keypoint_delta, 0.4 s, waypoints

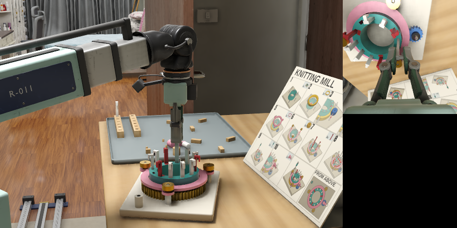R 9 346 1161, -1 100 -1, 15 1 99, 12. Base. Camera 479, 0 24 97, 100 1 0

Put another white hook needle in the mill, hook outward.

R500511500502500512498500489 B500500500
